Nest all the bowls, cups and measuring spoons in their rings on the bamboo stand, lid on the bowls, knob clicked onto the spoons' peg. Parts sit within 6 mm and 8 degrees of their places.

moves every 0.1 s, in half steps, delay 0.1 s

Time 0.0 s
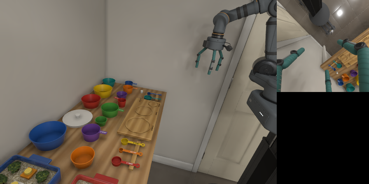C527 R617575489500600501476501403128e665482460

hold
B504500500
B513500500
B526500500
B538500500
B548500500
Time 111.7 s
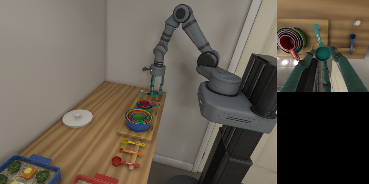C527 R542630504500600500460500592059e561501492

R501526498500530500500
R500512500
R500502500
hold
hold
hold
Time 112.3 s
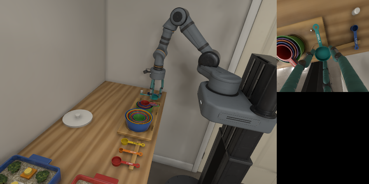C527 R542633503500600500472500596059e560504493

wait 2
R499500498
R500500492
R499502490
R499502488
R501502487
R501502489500502500500
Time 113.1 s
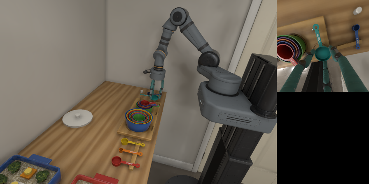C527 R542633501500600500472500596059e559504492

R499502490
R499504490
R500506492
R500508494
R501510496
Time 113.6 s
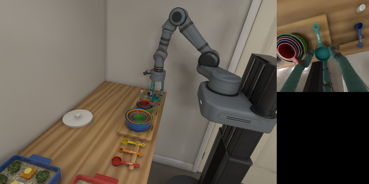C527 R542635499500600500473500596059e557504491

R499512498
R500512500
R500510500
R500510500
R500512500
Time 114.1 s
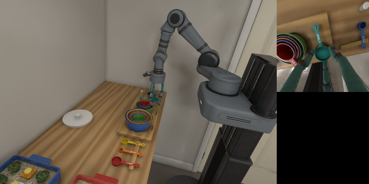C527 R542638498500600500473500596059e555507491

R500512500
R500510500
R500510500
R500510500
R500512500
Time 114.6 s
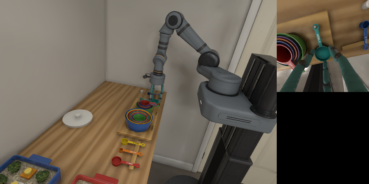C527 R542641498500600500473500596059e553509492

R501512502
hold
R500502500
hold
hold
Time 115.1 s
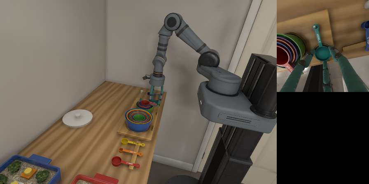C527 R542643498500600500473500596059e552511493

R500498500500500500513
hold
R502498499
hold
hold
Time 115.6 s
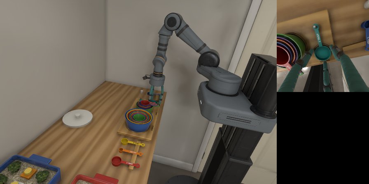C527 R542642498500600500473500596072e552511493

hold
hold
R498480501500498500500
R498458499500494500491
R495432489500482500500
R491416475500470500500e553436457
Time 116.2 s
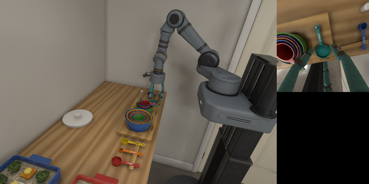C527 R542634497500600500467500594068e557503489

R481414453500460500500
R474422432499452498500
R465440414499446498500
R460458405499442498500
R462470403498438499500
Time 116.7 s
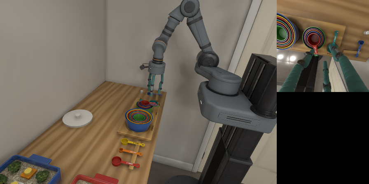C527 R534615479500600501429499570063e565491472

R462476403498436499500
R462484403498434499500
R462488403498434501500
R462492403498432501500
R463494406498432499500
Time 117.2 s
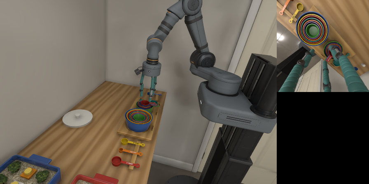C527 R524610452500600501401500514063e559489457

R463498406498432499500
R461500407498432501500
R463502406498430501500
R463502406498430501500
R463506406498432501500
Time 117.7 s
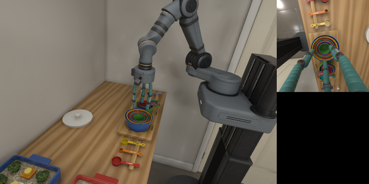C527 R513610426501600501413501451063e549493441

R463508406498432501500
R461512407498432501500
R461516407498434501500
R462520404498436501500
R462526404498436501500
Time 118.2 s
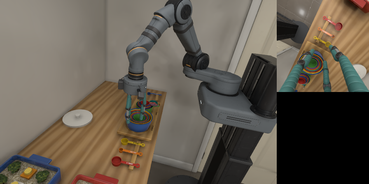C527 R503614400501600501459501409063e539500423

R463536406498438501500e466548434
R462548411499442502500e466558434
R467566422497446503500
R472578435496450501500
R482582455498460501500
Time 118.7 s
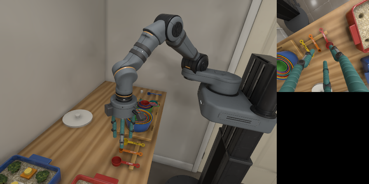C527 R494629378501600501512501401063e528517405

R489576476499470502500
R496558493499480502500
R498538501499488502500
R498518501
hold
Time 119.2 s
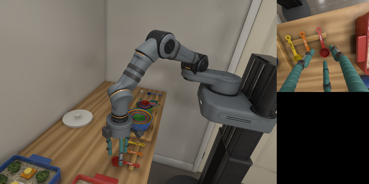C527 R492643374500600501530501405063e525527399

R501500502498500501500
hold
hold
hold
hold
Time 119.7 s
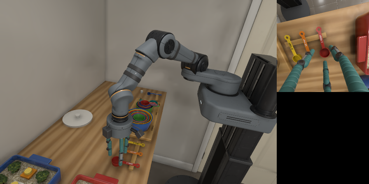C527 R492643374500600500530500405063e525527400

R491510498500498500500
R485520498500496500500
R487522497
R495520497500500500477
R500512500
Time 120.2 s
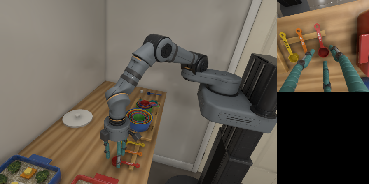C527 R490647374501600500531500405063e522531399

R502506499
R500502500
hold
hold
R500500500500500500494
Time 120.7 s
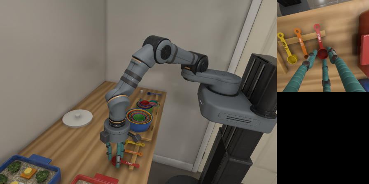C527 R490648374500600500531500405043e522532399

hold
hold
hold
hold
R500480500
R501456502500504500500
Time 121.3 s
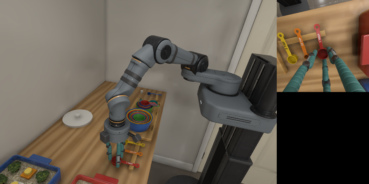C527 R490648374501600500531500405042e523530399

R504430509500518500500
R509410518500534500500
R516404537501546498500
R526412557501554498500
R533430578501560498500
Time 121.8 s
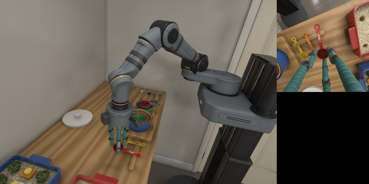C527 R492626380500600500504500400042e530512409

R538448589501562498500
R540466595501566498500
R540476597503570497500
R540484597503572497500
R540490595501572498500
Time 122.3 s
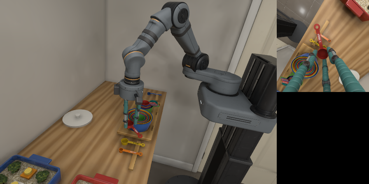C527 R503614404500600500445500417042e540499428

R541494593502572499500e535480563
R539496593502572499500e535484563
R539498593501572498500
R539502591501574498500
R539504591502574499500
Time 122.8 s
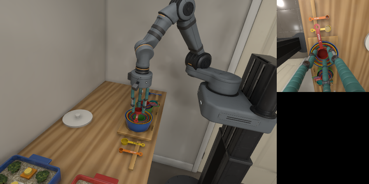C527 R514613430501600500404501471042e549494445

R539504591502574499500
R539506593502572499500
R540508595502572499500
R540510595502570499500
R540512595501568498500
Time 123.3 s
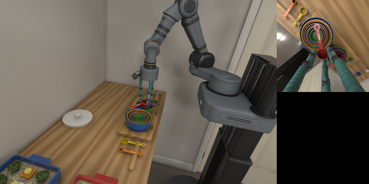C527 R525615455501600499408501539042e557492461

R542516596501566498500
R543520598504564499500
R543528598504560499500
R540534595502556499500
R534542580502546499500e506532561
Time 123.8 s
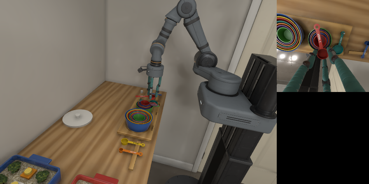C527 R536621482502600499447501585042e560495478

R525548562502534499500e495536551
R516544535502522499500
R504534515502514501500
R499518502
hold
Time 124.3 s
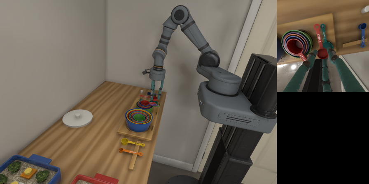C527 R541632494501600500470501595042e558502487

hold
hold
R500500500
hold
hold
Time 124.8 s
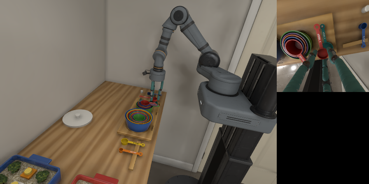C527 R541632494501600500470500595042e558502486

R501500502
R502500508
R503502512
R503502512
R503502510
R503502510
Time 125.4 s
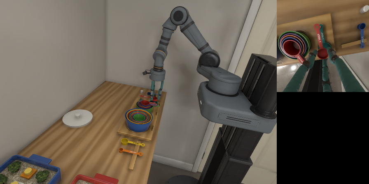C527 R542632496501600500470501595042e558503488

R503504510501502502500
R503506510
R502508506
R499510502
R498510501
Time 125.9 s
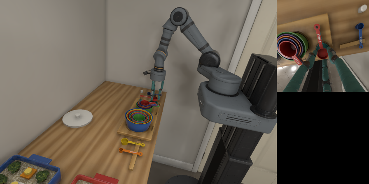C527 R542634498500600500471500596042e558504490

R500510500
R500510500
R500512500
R500512500
R502512499
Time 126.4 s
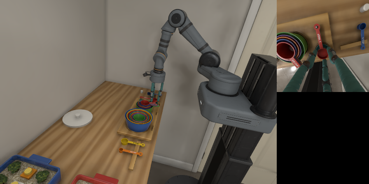C527 R542637498500600500470500595042e556507491

R501512502
R501512502
R500510500
R500506500
hold
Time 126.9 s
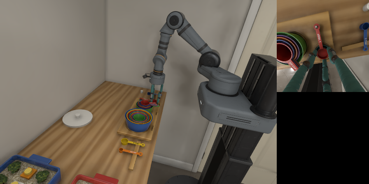C527 R542640498500600500470500595042e555509492

hold
R501500502502502499513
R501498502
R500498500500500500500
R500498500
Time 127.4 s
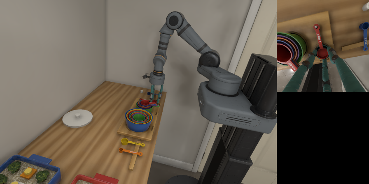C527 R542640498500600501471500596051e554509491

hold
R500500500
hold
hold
R500482500500496500500
R499460496500490500500
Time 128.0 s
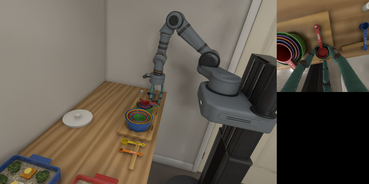C527 R542638498500600500469500595055e555507491

R494436485500478500500
R488420472500464500500
R478422450499450498500
R469434432498440499500
R462452419498434499500
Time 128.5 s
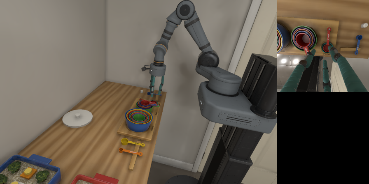C527 R538619488500600501437499578055e564493479

R460466413499432498500
R460476411499430498500
R460484411498428499500
R460490413498428501500
R461494415498426501500
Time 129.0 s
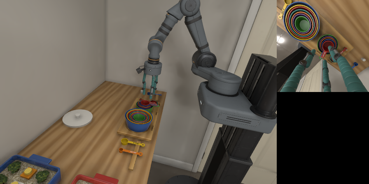C527 R527613464500600501402500522055e560490464

R462498417498426499500e474512457
R462500417498426499500
R462502417498426501500
R462504417498426501500
R462508417498426501500
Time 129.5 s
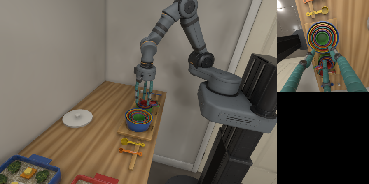C527 R516613442501600501412501453055e552494450

R462512417498426501500
R462516417498428501500
R461522415498430501500
R461532415498432501500
R462544419498432501500
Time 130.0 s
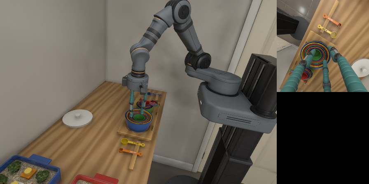C527 R505618418501600501461501408055e540501434

R467560428498436501500
R472574441498442501500
R482580461498452501500
R491574480497464503500
R496556493497476503500
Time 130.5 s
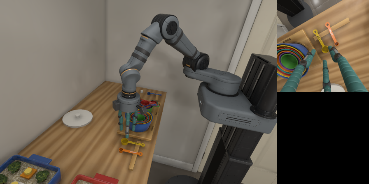C527 R499638404501600501511501401055e528516421

R498536501499486502500
R499518502
hold
R500500500500500500500
hold
hold
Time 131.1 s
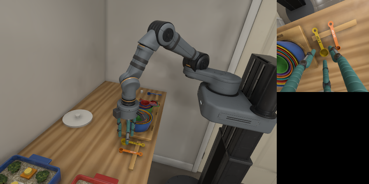C527 R499643404500600501517500401055e527520420

hold
hold
R494510500
R487520499500498500500
R489522499
R496520499500498500477
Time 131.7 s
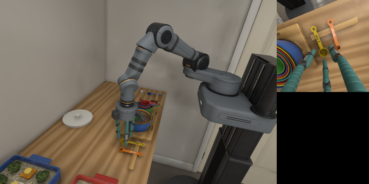C527 R497646404501600501518501402055e525523419

R500512500
R502506501
hold
hold
hold
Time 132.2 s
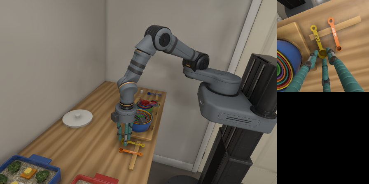C527 R497648404501600501518500402036e524524419

R500500500500500500494
hold
hold
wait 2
R500480500500504500500
R500454500500508500500
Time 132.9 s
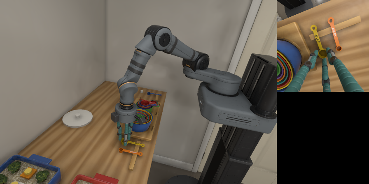C527 R497647404501600501518501402035e525523419

R504426507500524500500
R508408516500544500500
R517406535500560500500
R526416553501568498500e550440555
R534434567501574498500
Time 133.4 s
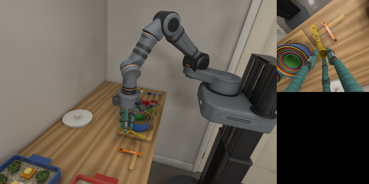C527 R500626409499600500481500402035e535505429

R539452579501578498500
R541470584501580498500
R541482584501582498500
R540490582502582499500
R540494582502582499500
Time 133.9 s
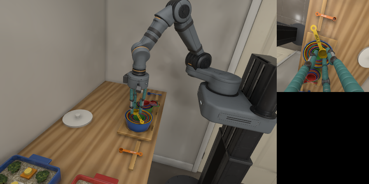C527 R510615431500600500419500441035e547496445

R540498580502582499500
R540500580502584499500
R540504580502584499500
R540506582502582499500
R540508582502582499500
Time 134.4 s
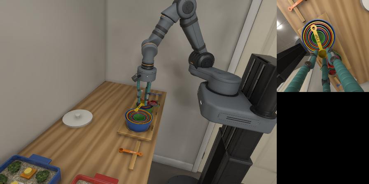C527 R521616453500600500401500516035e555493459

R541510584502582499500
R541514586502580499500
R544516588500578500500
R544522590500574500500e520510561
R544530590502570499500e516520562
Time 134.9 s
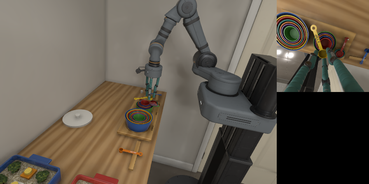C527 R533619477500600499440500580035e561494474

R537542579502560499500
R530548560502546499500
R517544535502530499500
R506534515502518499500
R501518504
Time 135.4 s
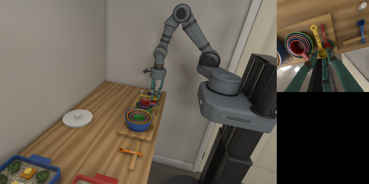C527 R541631493501600499480501598035e558502486

hold
hold
hold
R500500500
hold
hold
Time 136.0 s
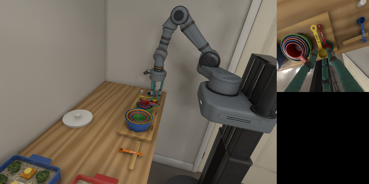C527 R541632493501600500482500598035e558502486

R501500504
R502500508
R501500510
R501502510
R503504512
R503504512
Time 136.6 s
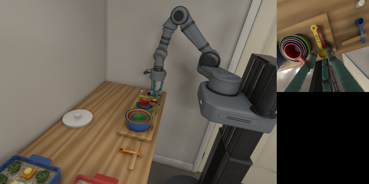C527 R542632496501600500482500598035e559503488

R503502510
R502504508
R500508506
R499510502
R500510500
